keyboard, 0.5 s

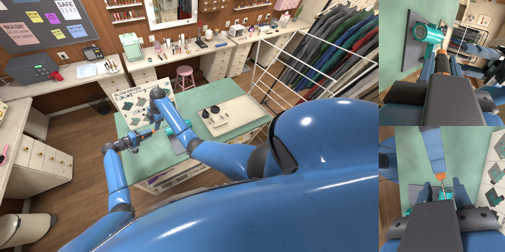R -213 638 432, -27 95 -15, -65 -6 76, 45. L -249 679 401, 70 33 63, 24 -94 23, 30. Base. Camera 860, 0 83 56, 100 0 0

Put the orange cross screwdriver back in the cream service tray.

L> x29
